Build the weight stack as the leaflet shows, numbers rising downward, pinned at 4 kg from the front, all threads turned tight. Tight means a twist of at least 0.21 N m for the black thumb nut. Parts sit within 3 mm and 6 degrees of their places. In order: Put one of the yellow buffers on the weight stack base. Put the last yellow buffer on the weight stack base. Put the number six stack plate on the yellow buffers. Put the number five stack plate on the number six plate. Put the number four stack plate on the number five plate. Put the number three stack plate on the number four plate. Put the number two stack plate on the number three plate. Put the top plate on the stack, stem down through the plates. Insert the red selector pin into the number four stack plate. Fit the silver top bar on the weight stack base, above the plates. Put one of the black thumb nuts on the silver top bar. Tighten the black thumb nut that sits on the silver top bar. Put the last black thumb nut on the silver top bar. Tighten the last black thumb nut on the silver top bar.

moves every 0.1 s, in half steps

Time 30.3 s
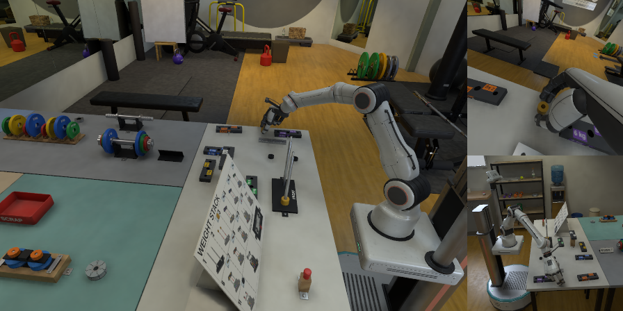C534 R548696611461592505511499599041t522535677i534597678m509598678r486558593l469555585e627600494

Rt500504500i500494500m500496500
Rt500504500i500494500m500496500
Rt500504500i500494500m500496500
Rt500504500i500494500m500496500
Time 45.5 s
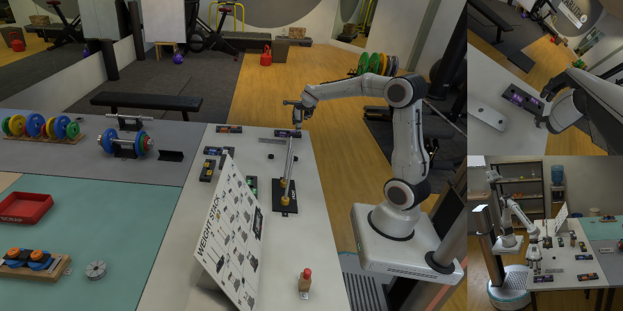C534 R590682594504599511510489599050t521531677i534602678m509602678r486557594l470556585e641584472

hold
Rt502517501i496516501m497512501r500498493l500499494
Ri495517501m497516503
Rt502518500i496517500m497516502r500498493l501499495
Rt501510499i499517499m499515500r500498495l501499497
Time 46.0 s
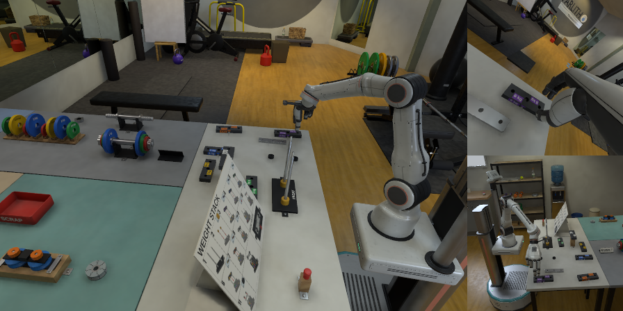C534 R590682594504599511510489599050t523548678i529619679m506618681r486555587l470555579e641584472

Ri500514499m500513499
Ri500510500m500513499
Ri500507500m500513498
Ri500506500
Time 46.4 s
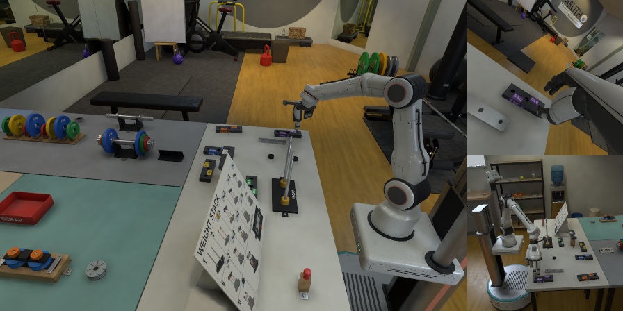C534 R590682594504599511510489599061t524553677i529636679m506635679r486553584l470554577e641584472

Ri501505499
hold
Ri500501500
hold
R499500498
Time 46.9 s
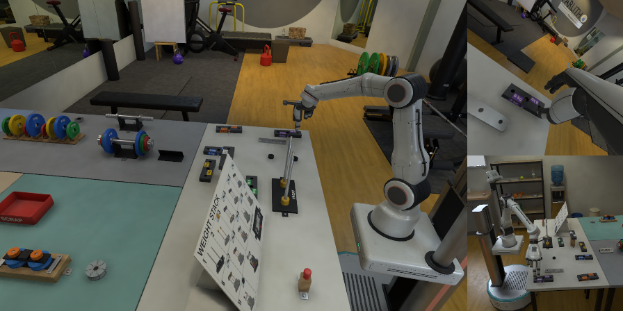C534 R590682594504599511510489599066t523553677i530641678m506640678r486553584l470554577e641584472

R492504498t500501500
R483512498
R468524500
R459532500
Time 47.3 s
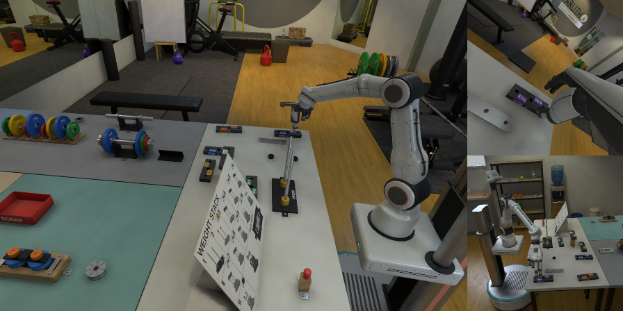C534 R586685594504599510510489599065t523554677i530640678m506640678r486553584l470554577e639585475

R463536500
R475536500
R487534498
R496532498
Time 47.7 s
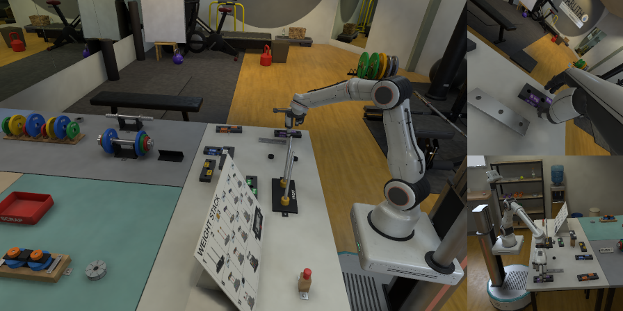C534 R580693595504599510510489599065t523554677i530640678m506640678r486553584l470554577e634588479

R501526497
R502520499
R502510499
Rt501503498
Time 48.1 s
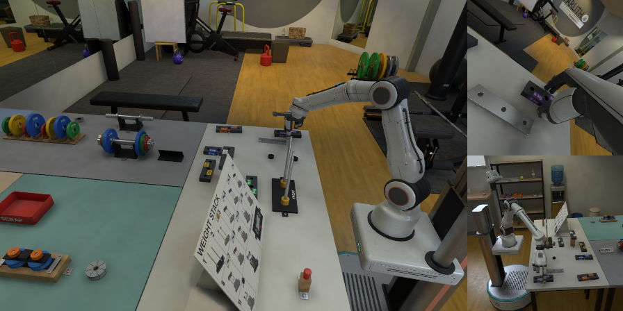C534 R580697594503599511510489599064t523555676i530640678m506640678r486553584l470554577e633589480

Rt501500499
R502508499t500499499
Rt501501499i500497500m500489500
Rt501497501i501483503m500483500
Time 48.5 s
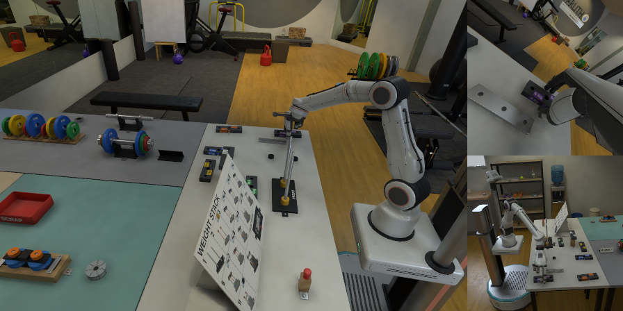C534 R580697594503599510510489599061t523556674i530639678m506637678r486553584l470554577e633589480

Ri502482502m498488502
Rt503515497i504482502m498483499
Rt506529489i504482501m500483499
Ri504482500m502483498
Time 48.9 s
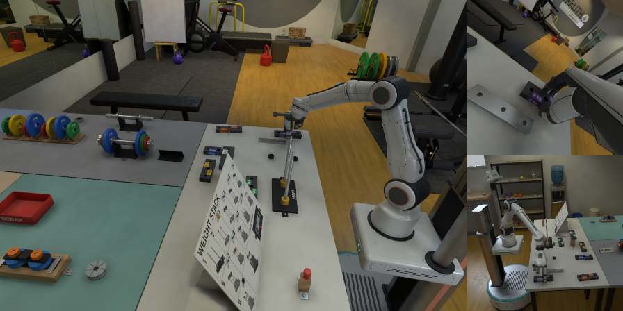C534 R580697595503599511510489599044t524559675i534625681m504625679r486553584l470554577e633589480

Ri504482500m503483498
Ri504482500m503483498
Ri504482500
Rm500483498
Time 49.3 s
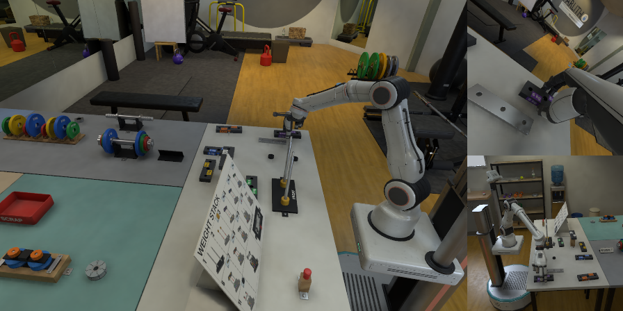C534 R580697595503599511511489599044t527560675i540624681m509625679r486553584l470554577e633589480

hold
hold
R499498498
R499490498
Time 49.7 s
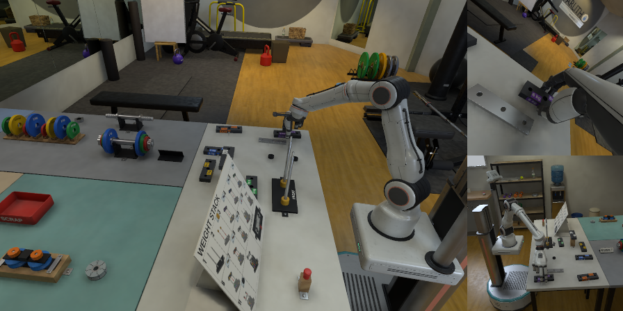C534 R580697595504599510511489599044t527559675i541623681m509625679r486553584l470554577e633589480

R501480497
R501466497
R500450500
R500442500
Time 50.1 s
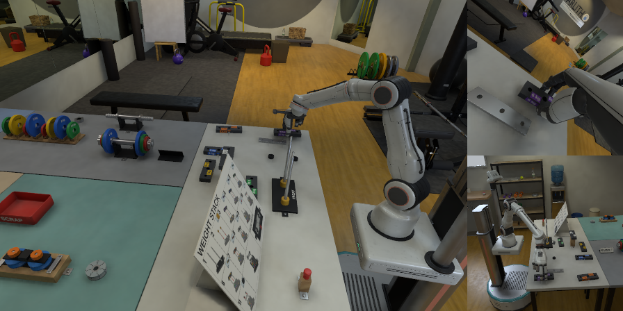C534 R580693594504599510510490599044t528558676i542622681m509624679r486553584l470554577e634588479

R501446497
R501458497
R501478497
hold
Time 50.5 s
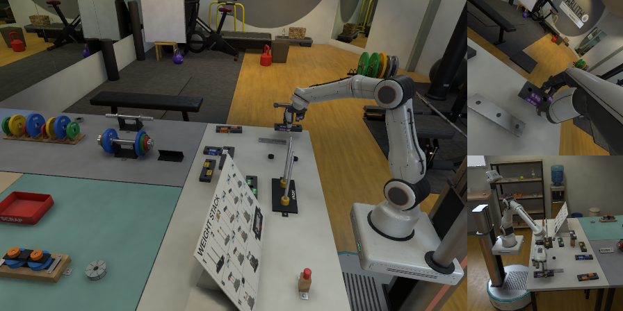C534 R580686594504599510510490599044t528558676i542622681m509624679r486553584l470554577e636587477

hold
B500498500
B501491501
B503481503
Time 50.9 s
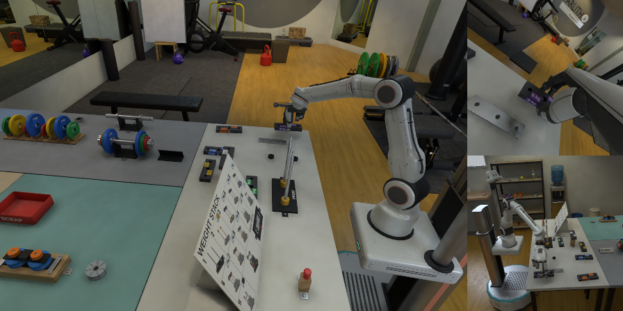C534 R580686595504599510510490599044t527558676i542622681m509624679r486553584l470554577e636587478

B505471504
B507462505
B508454506
B508448506
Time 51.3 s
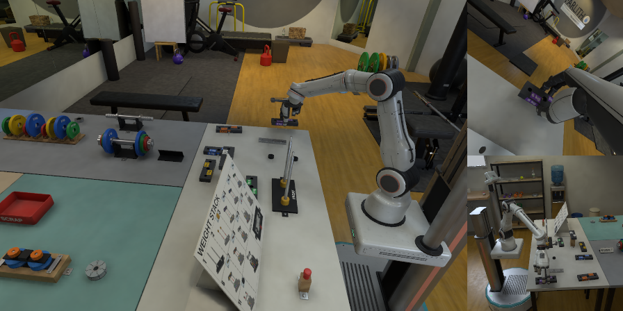C534 R577686613504599510508490599044t528558676i542622681m509624679r486553584l470554577e635587494

B509443507
R502490499503500501500 B511437508
B511435509
B511435509
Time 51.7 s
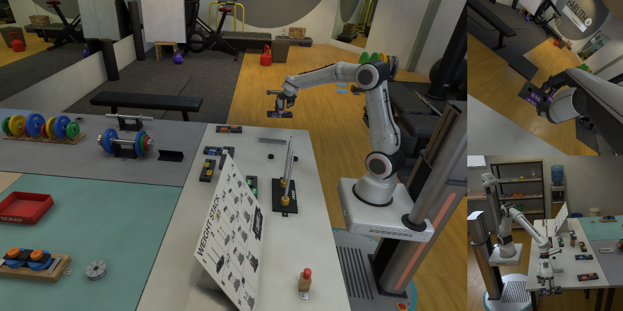C534 R573686639503599510506489599044t528558676i542622681m509624679r486553584l470554577e635587520

B511435508
B510437508
B510439508
B509443507
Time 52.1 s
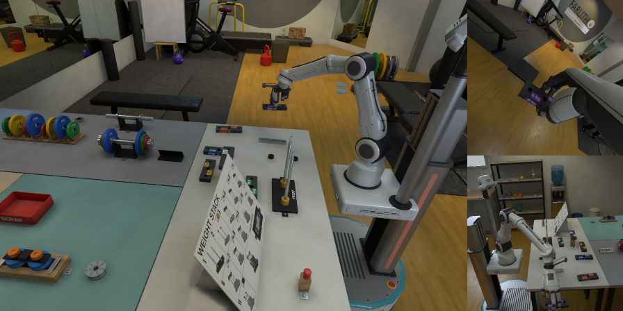C534 R569686665503599510504489599044t528558676i542622681m509624679r486553584l470554577e634587548

B508449507
B507456506
B506465505
B505474503
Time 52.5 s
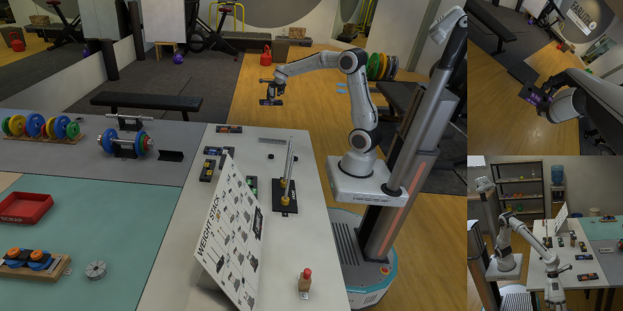C534 R566686681503599510502490599044t528558676i542622681m509624679r486553584l470554577e632587567

B503483502
B501493501
hold
hold
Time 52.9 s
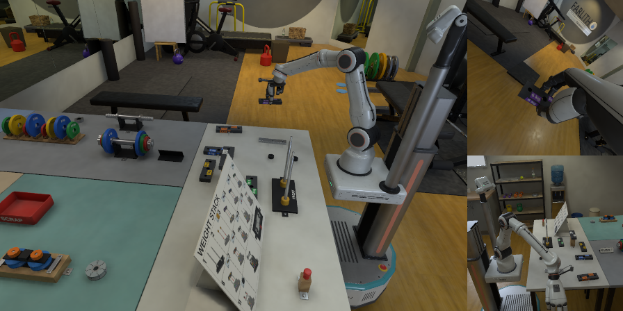C534 R565685684503599510502489599044t528558676i542622681m509624679r486553584l470554577e632587571

R500482491 B500499500
R497470479502498499500
R491458452501494497500
R487456425501492497500
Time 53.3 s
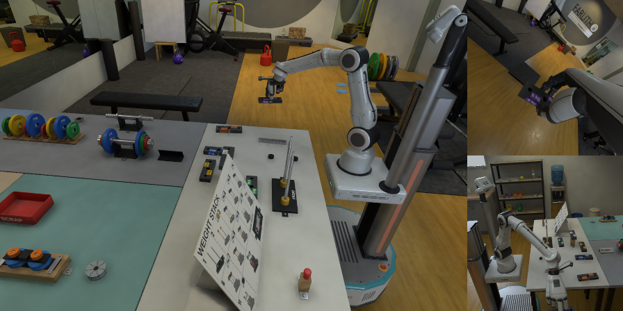C534 R564680677504599510499490599044t528558676i542622681m509624679r486553584l470554577e634585568

R481454407501490497500
R481458398500490496500
R479460395500490496500
R480464392498488497500
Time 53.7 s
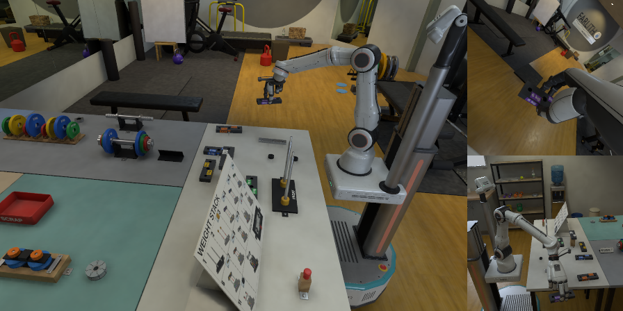C534 R559673655506599511491489599044t528558676i542622681m509624679r486553584l470554577e641581556

R480464392498488497500
R482464395498488497500
R483462397498486497500
R483462394499484498500
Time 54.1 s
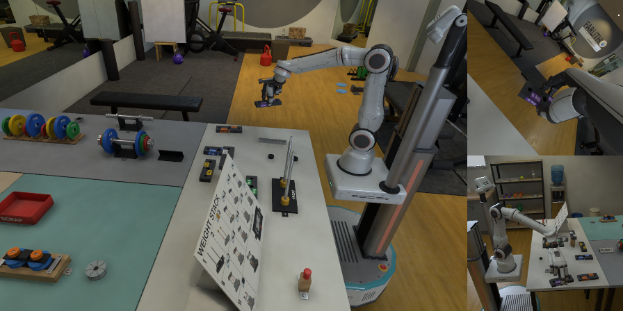C534 R555666632507599512481490598044t528558676i542622681m509624679r486553584l470554577e649578546

R485462393499484498500
R485462393499484498500
R486462395501484497500
R487462392499482498500
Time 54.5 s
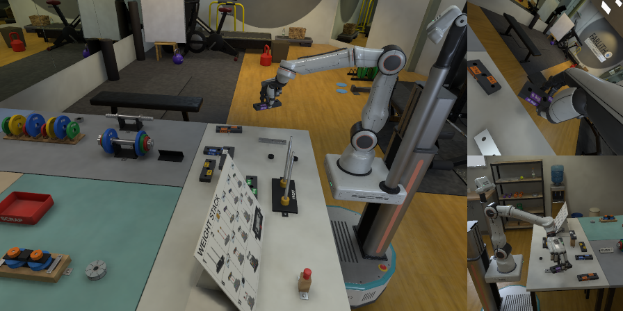C534 R552660611507599514470489595044t528558676i542622681m509623679r486553584l470554577e659578541

R490462393499482498500
R491462395499482498500
R491462392497480499500
R494462393497478499500
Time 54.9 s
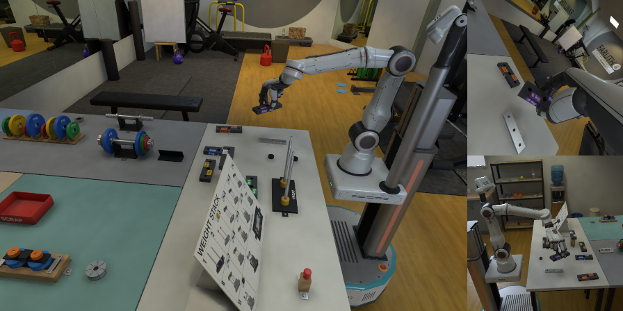C534 R550653588506599515457489590044t528558676i542622681m509624679r486553584l470554577e667578541

R496462392498478501500
R499462393498476501500
R500462394498476501500
R501462393496476500500
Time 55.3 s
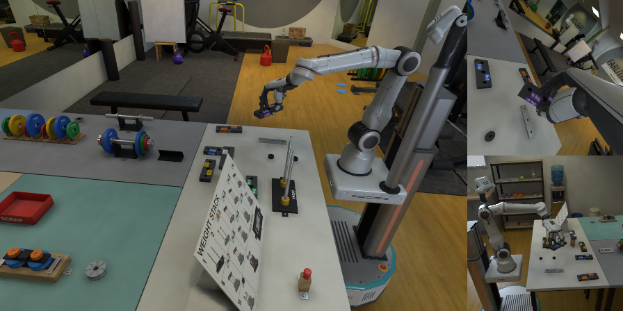C534 R550645562502599517441488580044t528558676i542622681m509623679r486553584l470554577e674579544

R502462395496474500500
R504462394497472502500
R507462395497472502500
R508462394494474501500
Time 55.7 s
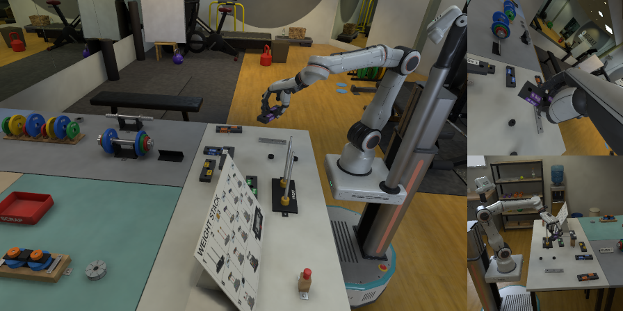C534 R551638538499599515426489566044t528558676i542622681m509623679r486553584l470554577e676580549

R508462394494472501500
R509464398496472500500
R509460396496472500500
R510462397494472501500
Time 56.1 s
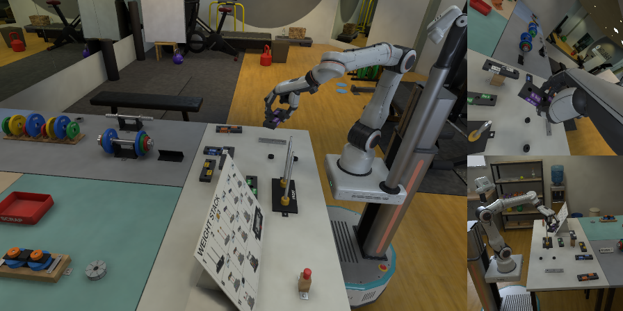C534 R553631515496599513414490550044t528558676i542622681m509623679r486553584l470554577e673580552

R513460394494470501500
R514460395494470501500
R512460396496472500500
R513464398496472500500
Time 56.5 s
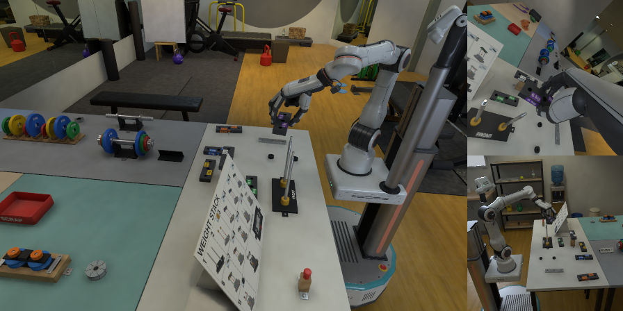C534 R555624492494599509405491531044t528558676i542622681m509623679r486553584l470554577e668579551

R513470403494472501500
R514478411494474501500
R509492439496482500500
R504504463496490500500
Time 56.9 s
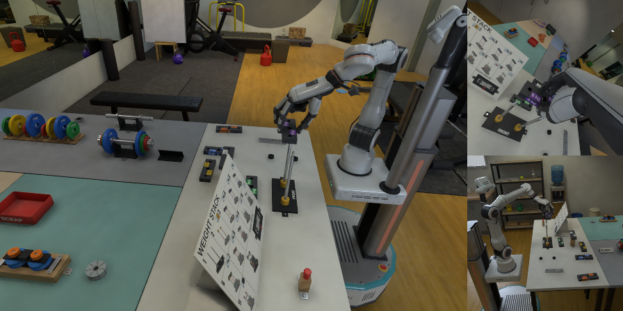C534 R558622475493600506401492515044t528558676i542622681m509623679r486553584l470554577e663578549

R502502487497496502500
hold
R501492502
hold
hold
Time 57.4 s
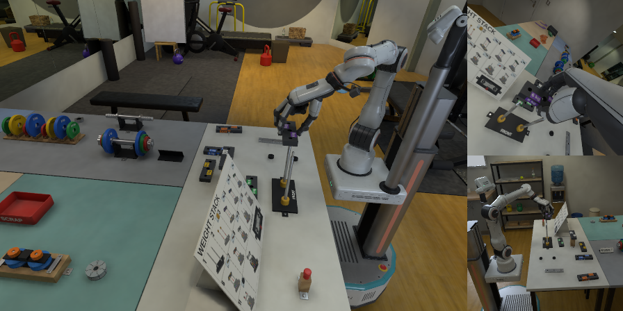C534 R558623474493600505401492514044t528558676i542622681m509623679r486553584l470554577e663578548

R501492502498500504500
R504494502
R509498504498500501500
R515504503
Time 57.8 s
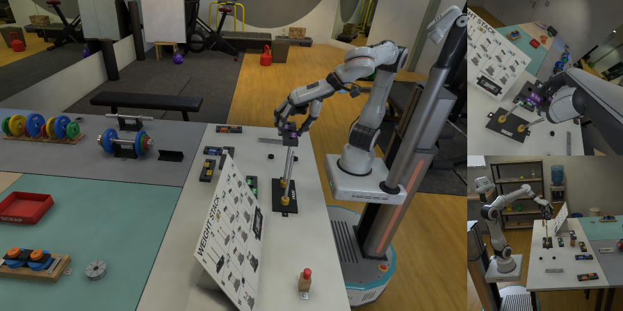C534 R559624474493600504401492514044t528558676i542622681m509623679r486553584l470554577e664578549

R518508503500498500500
R518512503
R513516502
R508516502498500501500
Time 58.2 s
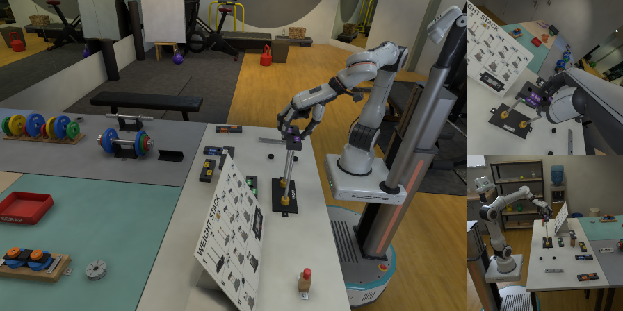C534 R562628474493600504401493513044t528558676i542622681m509623679r486553584l470554577e666579552

R504514502
R502512503
R502514503
R502514503
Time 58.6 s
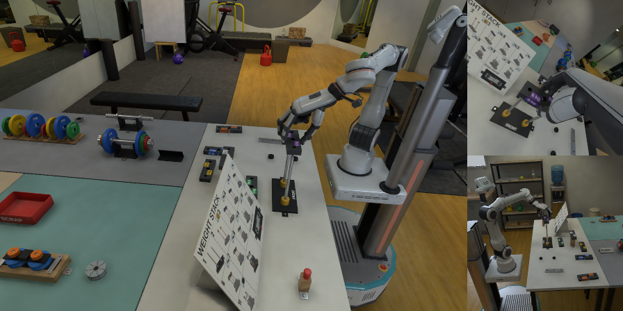C534 R562633474493600503401493513044t528558676i542622681m509623679r486553584l470554577e666579552

R502516503
R501518502
R501518502
R502512503
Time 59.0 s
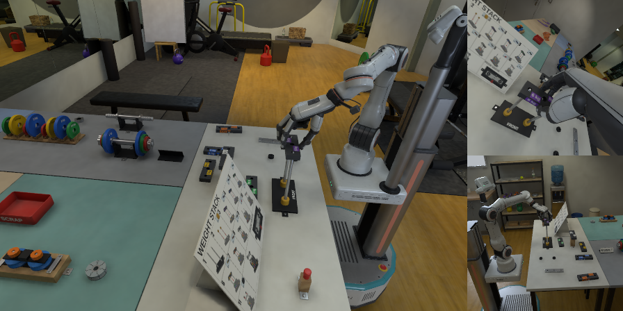C534 R562639474494600503401493513044t528558676i542622681m509623679r486553584l470554577e666579552

R501500502
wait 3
R502492503
hold
R500492504
R500492504
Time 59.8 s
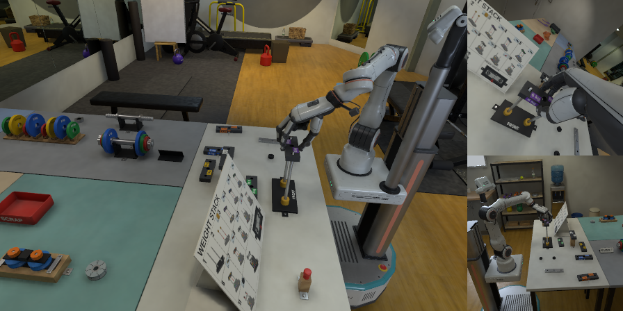C534 R562639474493600503401493513044t528557676i542622681m509623679r486553584l470554577e666579553

hold
hold
R502504503
R504518502502500503500
R503534501504500507500
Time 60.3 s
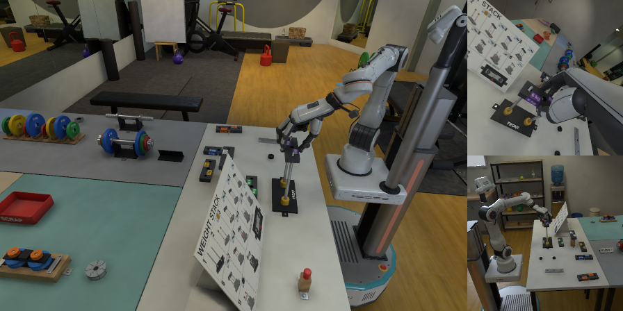C534 R562641474493600504401493514044t528558676i542622681m509623679r486553584l470554577e666579553

R504544500506500510500
R504552500506500510500
R503556501505500509500
R501560502
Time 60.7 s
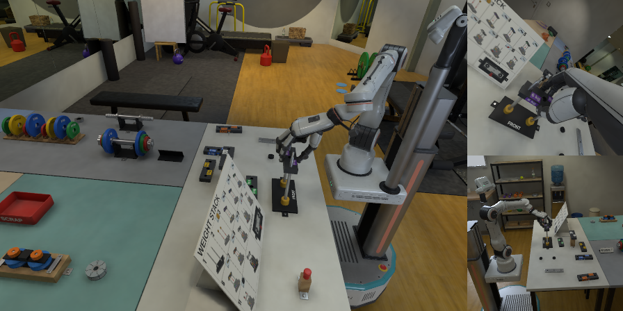C534 R563655474487599509402486513044t528557676i542622681m509623679r486553584l470554577e665579552

R501564502
R502568503
R502570503i499484500r499501499
R502570503r499502499
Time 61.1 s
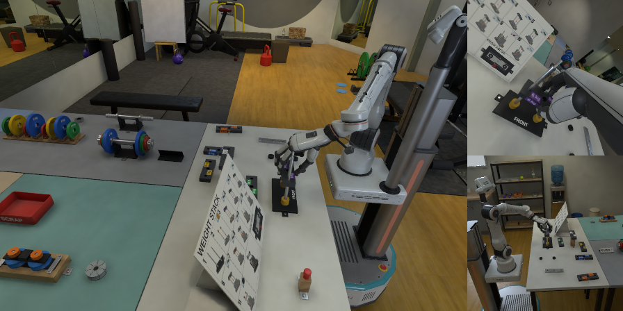C534 R563671474487599509402485513044t528557676i542622681m509623679r486553584l470554577e662578548

R502570503i499483500
R502564503r499502499
R502552503r499501499
R502536503
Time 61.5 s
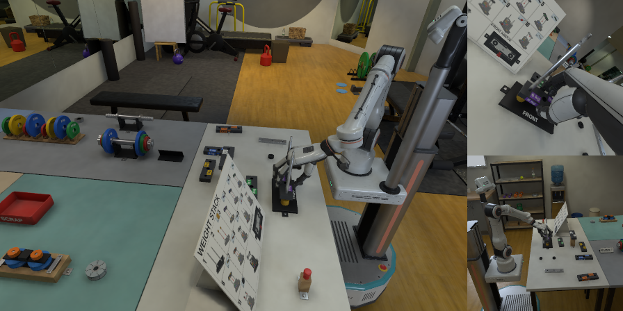C534 R563686474487599509402485513044t528557676i543621681m509623679r485555583l470554577e658578543

R502518503
R502504503r501499500
Rr501498501
Rr502497501
hold
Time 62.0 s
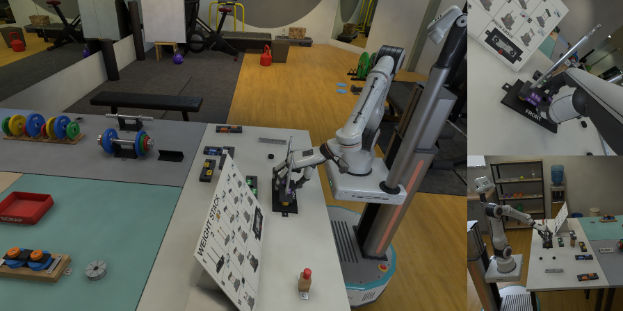C534 R563688474486599509402485513044t528557676i543622681m509623679r487552584l470554577e657578542

Rt500497500i501507500m500511500r500499500
Rt500496500i501508500m501517500r498501499
Rt500494500i501509499m501517500r497504498
R500504504t500495500i501509499m501514499r497504499
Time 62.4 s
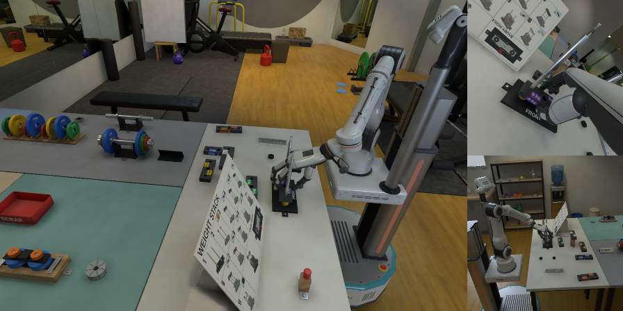C534 R563689474486599509402485513059t528554675i544630681m509639679r486553583l470554577e657578542

R499504503499500498500t499500500i501506499m500503499r498504499
Rt500503500m500498500
Rm500496500r500501500
Rr502499500
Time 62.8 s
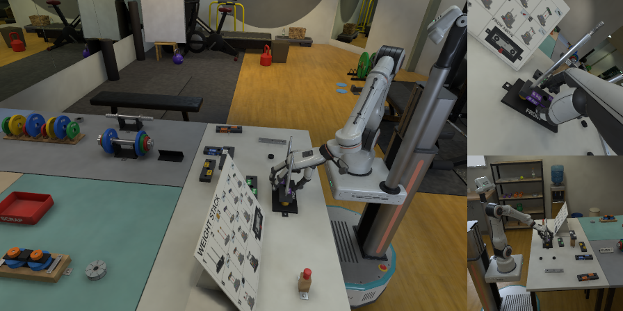C534 R563689474487599509402485513062t528555675i545635680m510641679r485555583l469554577e657578541

Rt500501500m500499500r503497501
Rr504496501
Rr502496501
Rr500498500
Rr497501499
R502496503r496504499
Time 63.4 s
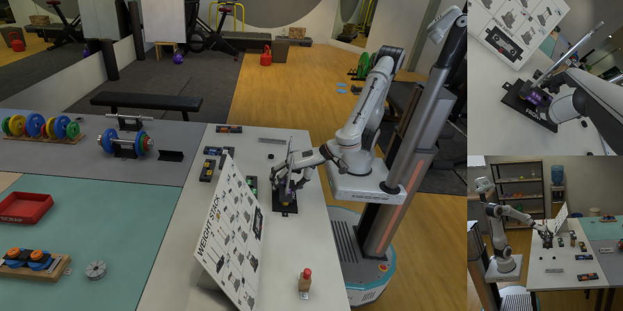C534 R563689474487599509402486513061t528555675i545635680m510640679r487551584l470554577e657578541

R505488501r496504500
R507474501r496505501
R505448501r498504500
R504424502t498499501i493503500m498500500r501500499
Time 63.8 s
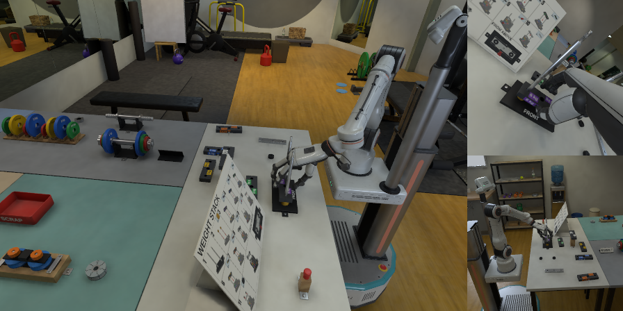C534 R564683474487599509402486513061t528555675i545635680m510640679r483556584l469554577e660578545

R501406502i492503499m497500499r502498499
R498396501t498499501i492503499r503497499
R498392501i493502499
R499392503500502500500i494502499m499500500r500499500
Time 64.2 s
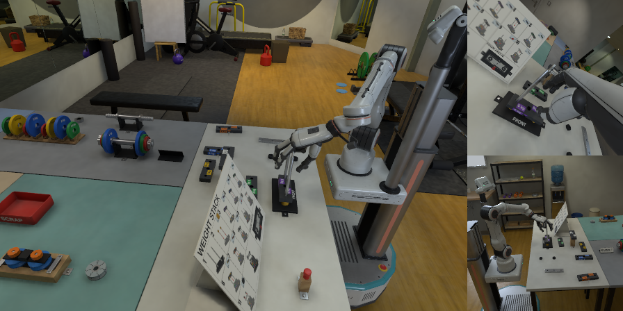C534 R564661474487599508402486513064t526554677i534639679m507640678r487553583l470554577e664579552

R501394511500504500500r499500500
R503404521502510499500
R503444549502522496500i499500500
R500484573501532495500
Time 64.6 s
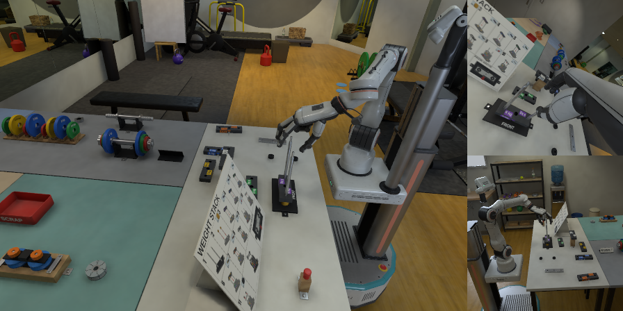C534 R565642480488599510403487522065t526554677i531640678m506640678r486553584l470554577e667579554

R493510585500536496500
R484520585501538497500
R471526583501538497500
R460526583501538497500
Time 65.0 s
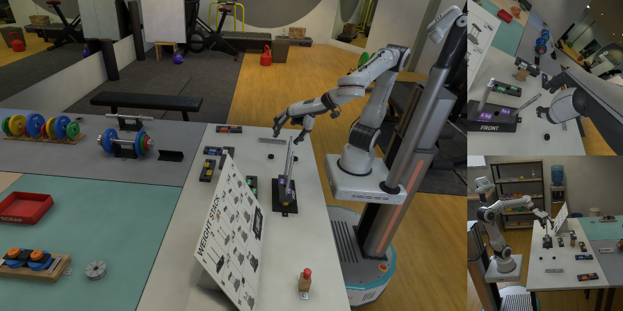C534 R562646497494599510413490547065t526554677i530640678m506640678r486553584l470554577e669579554

R446524579499538498500
R437522575500538500500
R428524571501538502500
R420526566501538502500
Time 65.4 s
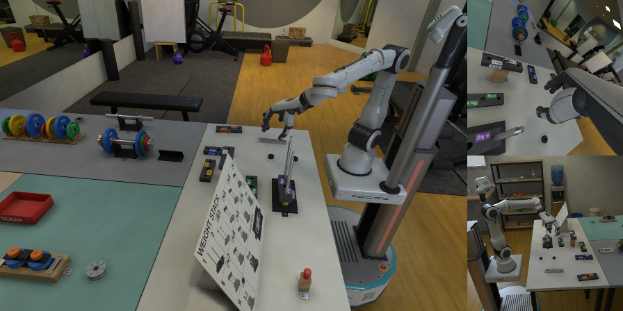C534 R548651514499600509429493570065t526554677i530640678m506640678r486553584l470554577e662578545

R419526560501538502500
R418526558503540501500
R420528553504538502500
R420532550504538502500
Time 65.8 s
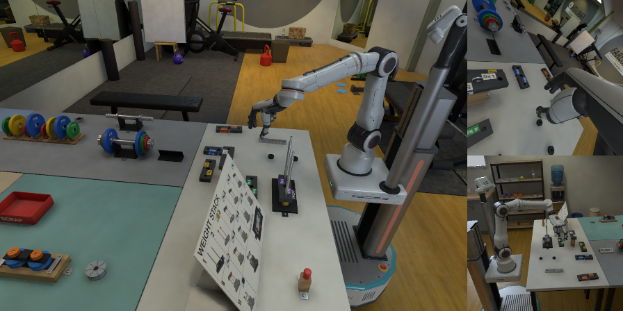C534 R531656525502600509452493588065t526554677i530640678m506640678r486553584l470554577e643579536

R423532546504538502500
R425532543502536503500
R426534540502536503500
R429536536502536503500
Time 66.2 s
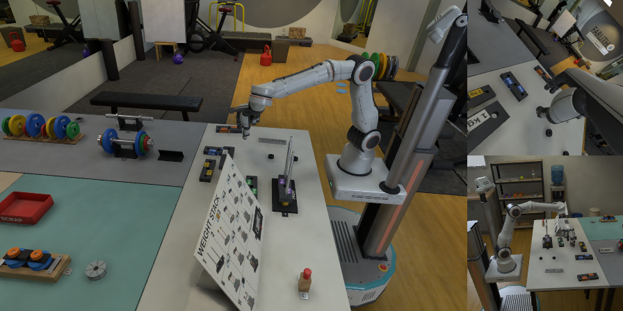C534 R514663535504600509479492598065t526554677i530640678m506640678r486553584l470554577e621587530

R430540535503536505500
R432544534505536504500
R439552530505532504500
R448558525502528503500
